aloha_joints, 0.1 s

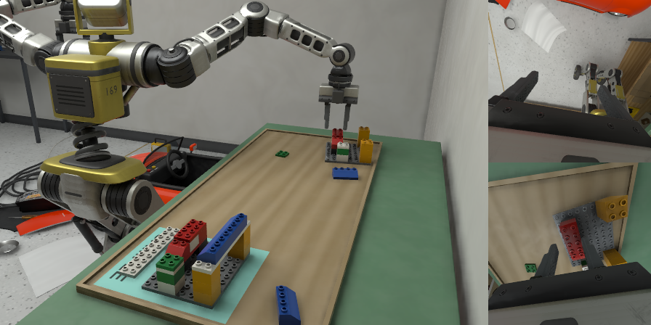R joints 117 22 106 83 60 70 -103, 279 -626 910, 0 0 -100, 12 -99 0, 44. L joints 14 113 12 118 123 -101 31, 288 364 1074, 0 0 -100, 0 -100 0, 110. Torso joints 339. Base. Camera -951 -834 1272, 86 36 -37, 38 -92 0
[0.245, 1.976, 0.213, 2.059, 2.151, -1.769, 0.542, 1.00, 2.047, 0.389, 1.843, 1.447, 1.045, 1.215, -1.795, 0.40, 0.339, 0.000, 0.000, 0.000]

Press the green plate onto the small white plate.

[0.244, 1.976, 0.213, 2.059, 2.151, -1.768, 0.542, 1.00, 2.054, 0.322, 1.796, 1.576, 1.086, 1.223, -1.605, 0.40, 0.339, 0.000, 0.000, 0.000]
